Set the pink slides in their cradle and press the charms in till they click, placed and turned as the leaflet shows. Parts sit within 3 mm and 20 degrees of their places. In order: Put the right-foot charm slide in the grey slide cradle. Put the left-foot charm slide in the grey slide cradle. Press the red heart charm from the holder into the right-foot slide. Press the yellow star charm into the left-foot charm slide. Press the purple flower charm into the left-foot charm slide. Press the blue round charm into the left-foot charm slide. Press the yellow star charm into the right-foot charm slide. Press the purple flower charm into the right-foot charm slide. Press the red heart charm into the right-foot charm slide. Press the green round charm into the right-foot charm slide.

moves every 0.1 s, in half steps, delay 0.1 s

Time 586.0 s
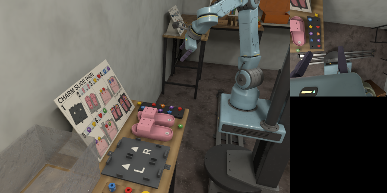C530 R543589518458581540508459591072e626536550

hold
B500505500
B500517500
B500533500
B500545500
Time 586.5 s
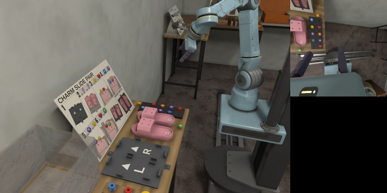C530 R542588516458581540508459591072e625536547

B500548500
B500543500
B500533500
B500516500
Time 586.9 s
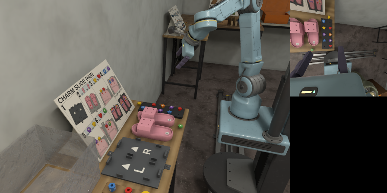C530 R535589494458581541508459591072e619536528

hold
hold
hold
hold
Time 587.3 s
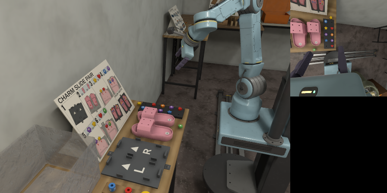C530 R535589493458581540508459591072e618536524

hold
hold
Re514494482
Re523490467
Re525492463
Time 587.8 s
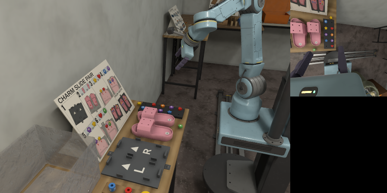C530 R535589493458581540508459591072e619535523

Re522494464
Re522494466
Re517496470
R498502499e514496473
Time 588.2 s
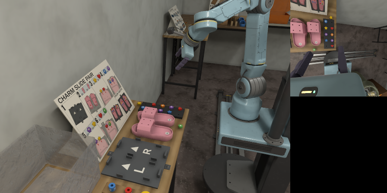C530 R535588493458581540508459591072e624533515

Re510498476
hold
Re506500485
hold
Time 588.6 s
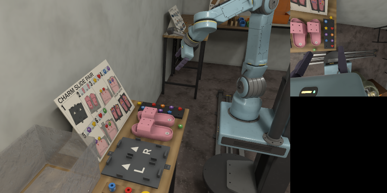C530 R535589493458581540508459591072e627533511

R500502500
Re505498489
hold
hold
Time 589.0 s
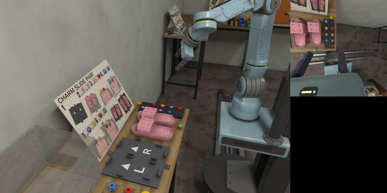C530 R535589493458581540508459591072e628533508

hold
R500500500
Re503500488
hold
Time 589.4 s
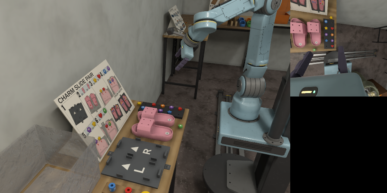C530 R535589493458581540508459591072e628533508

R498502499
R489506495502490505500
R481512487504478511500
R469520482504468517500
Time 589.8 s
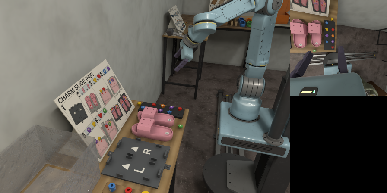C530 R533589492453579539504458591072e629533506

R458526477503460523500
R451532472501452527500
R449536467498450525500
R448540464495452522500
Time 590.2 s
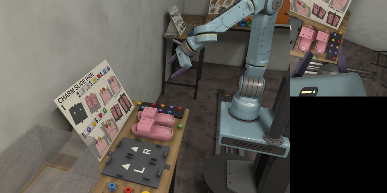C530 R524596486431569522483455588072e629533507

R451540463495454517500
R454542466493456512500
R454546465490456507500
R453548464488458503500
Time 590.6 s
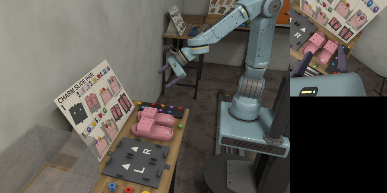C530 R515603479421562498463456582072e624533498

R452550466488460497500
R454556466490460489500e417530455
R456562465490460483500e409538453
R457568464492458474500e398546459
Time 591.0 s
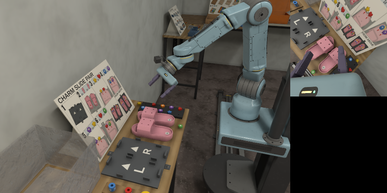C530 R504616470430563466435465568072e610538488

R457572468496458465500e390554467
R465574471502460460500e394562473
R475568478506462461500e404564480
R480562485510464463500
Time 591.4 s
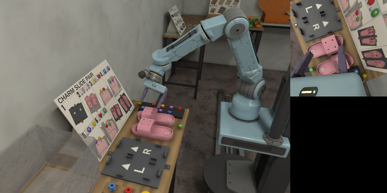C530 R497629463457576450414483548072e588549480

R484554486511470470500
R487546490507484484500
R490536493
R495520498
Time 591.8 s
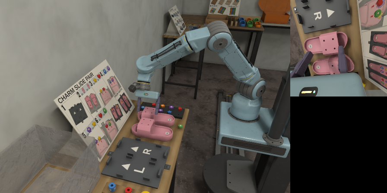C530 R493641460485586450404500528072e572561476

R498508499
hold
hold
hold
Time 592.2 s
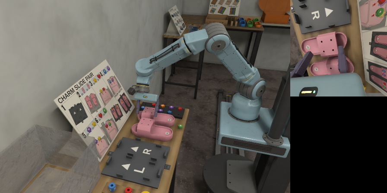C530 R492644460486586450404500528072e571563476

R503516497500502500500
R507534494500504500500
R505542489500504500500
R504540486500504500500
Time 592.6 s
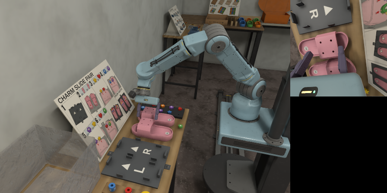C530 R493648460485586450404500530072e570564475

R502534486
R499526487
R500514491
R500506496
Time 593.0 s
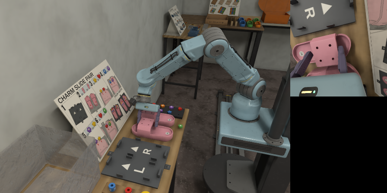C530 R493656456484586451405500531072e568567473

hold
hold
hold
R500500500500500500460
R500500500500500500460
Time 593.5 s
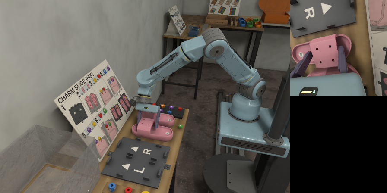C530 R493656456484586451405500531072e568567472

R500500500500500500460
R500500500500500500460
R500500500500500500490
R500500500500500500490
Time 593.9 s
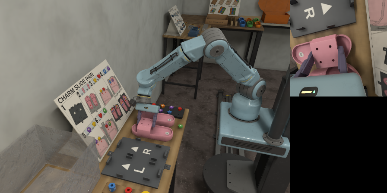C530 R493656456484585451405500531059e568567472

R500496500500500500490
R500486500
R500472500
R500462500
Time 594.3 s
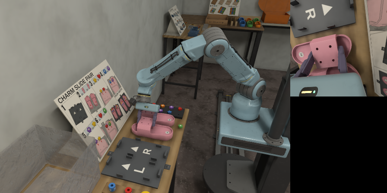C530 R493654456484586451405500531059e569567473

R497458492
R491460476
R482472453500498500500
R469488425500496500500
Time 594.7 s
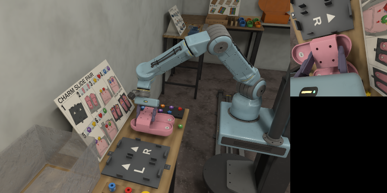C530 R492646454484586451405500531059e571564473

R464500408
R465502406500498500500
R471502422500498500500
R481506448500498500500e488532473
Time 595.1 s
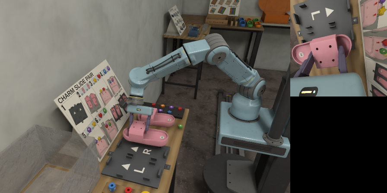C530 R485645435485586451404500529059e568571466

R490508474
R497506488
R499504497
hold
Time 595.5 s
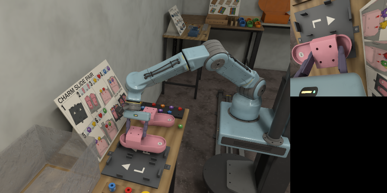C530 R482646428485586451404500528059e566576462

hold
hold
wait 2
R494510504498502499500
R488520508
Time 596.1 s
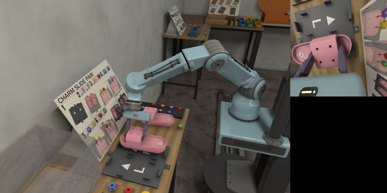C530 R482647428485586451404500528059e566576462

R489528506498502499500
R497526503
R500520500
R500512500
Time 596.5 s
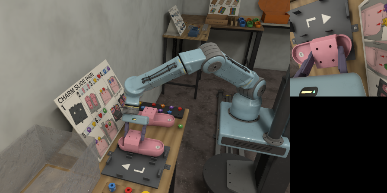C530 R481652429485585450405501530059e564579462

hold
hold
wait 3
R501500503
hold
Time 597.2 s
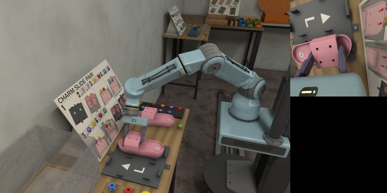C530 R481653429485585450405500530059e563580462

hold
hold
R502500501500498500513
hold
hold
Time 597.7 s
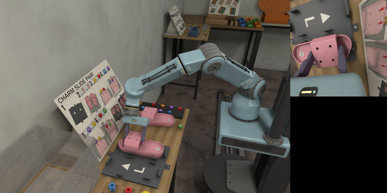C530 R481654429485585450405501530061e563580462

hold
R497494501
R495484502
R495472502
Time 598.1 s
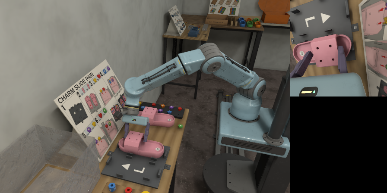C530 R480653429485585450404501529072e563580462

R498466499
R502464505
R506464516
R514472539
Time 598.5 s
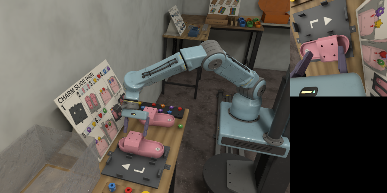C530 R480645430485585450404500530072e564577464

R522484564
R527494584500498500500
R526498590
R528498591
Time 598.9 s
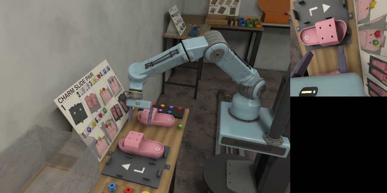C530 R485642445485585449404500529072e567569470

R530498592502498501500
R531500592
R530500592e509480534
R529500589e505482533
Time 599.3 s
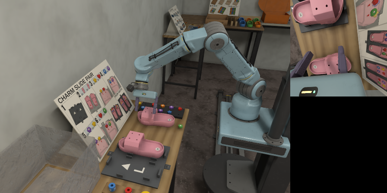C530 R491642463485585450404500528072e570563478

R527500584500498500500e504484535
R520502568
R513510545
R508510521
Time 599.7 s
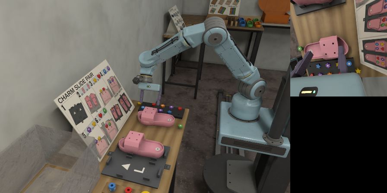C530 R496643481486585450404500527072e571559486

R503508508
R500504500
hold
hold
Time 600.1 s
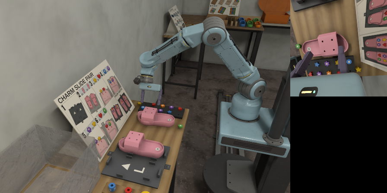C530 R497644483486585450404500527072e570559487

R500500500
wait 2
R501518498500502500500
R504534495500506500500
R504542491
R503538488500504500500
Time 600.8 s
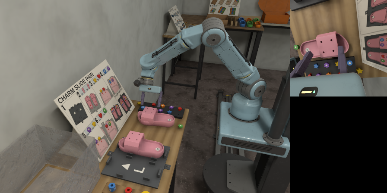C530 R497648483485585450404500529072e570560486

R501534487
R499524487
R500514491
R500506496
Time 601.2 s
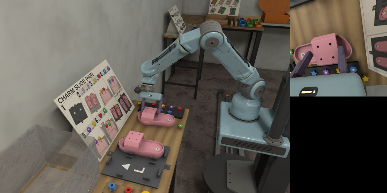C530 R498655480484585450405500531072e567563484

hold
hold
R500500500500500500460
R500500500500500500460
R500500500500500500460
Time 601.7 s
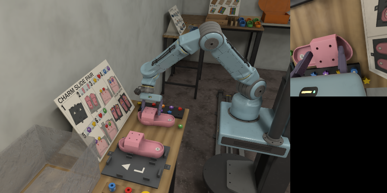C530 R498656479484585450405500530072e567563484

R500500500500500500460
R500500500500500500490
R500500500500500500490
R500494500500500500490
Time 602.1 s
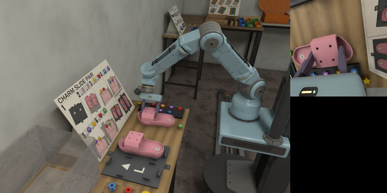C530 R498656479484585450405500530059e567563484

R499486502
R500472500
R500462500
R498454495
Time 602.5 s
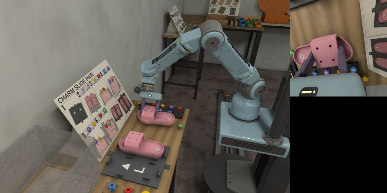C530 R498653480484585450405500530059e568562484

R495450487
R490446467
R483438444
R475448423e510502467
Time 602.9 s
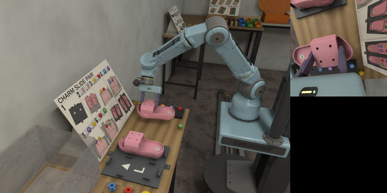C530 R496642476484585450405500531059e573558484

R470474408500498500500
R466496398
R466500398
R465500400
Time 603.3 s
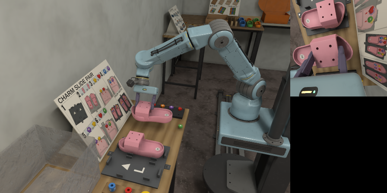C530 R491635460484585450405500530059e573561476

R466500398498500499500
R466502398
R466500398
R466500398
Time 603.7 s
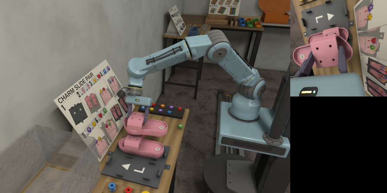C530 R484635437485585450405500530059e569570467

R467500396
R468514405
R471534417
R478546440
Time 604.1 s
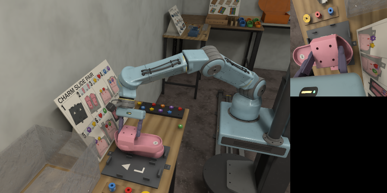C530 R476636412484585450405500530059e562584459

R487544466
R494530484
R498516495
R500506500500498500500
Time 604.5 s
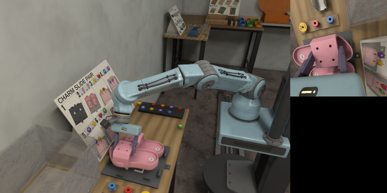C530 R473645403484585450405500530059e557596456

R501502503
hold
hold
hold
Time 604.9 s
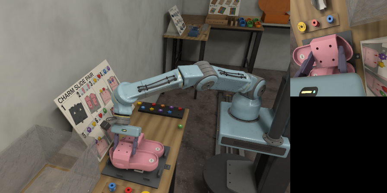C530 R473645403484585450404500529059e557596456

hold
R499514502498502499500
R497528501498504499500
R498532499
R500528500
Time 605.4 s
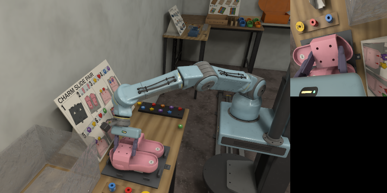C530 R473648403484585449405500531059e557597456

R500520500
R500514500
hold
hold
